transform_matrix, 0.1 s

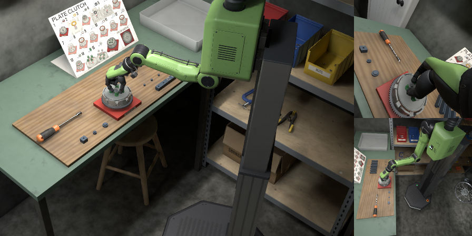R 511 -166 972, 0 -4 -100, 100 2 0, 11, tips 16 29 125, 15 66 125, 7 45 76, -10 41 68. Base. Camera -66 1321 2317, 15 -71 -69, -97 -24 4
matrix: -0.022 1.000 0.001 0.511 0.999 0.022 -0.037 -0.166 -0.037 0.001 -0.999 0.972; gripper: 0.011; thumb: 0.016 0.029 0.125; index: 0.015 0.066 0.125; middle: 0.007 0.045 0.076; ring: -0.010 0.041 0.068
base: 0.000 0.000 0.000

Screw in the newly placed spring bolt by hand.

matrix: -0.022 1.000 0.001 0.511 0.999 0.022 -0.038 -0.166 -0.038 0.001 -0.999 0.972; thumb: 0.005 0.030 0.125; index: 0.024 0.065 0.125
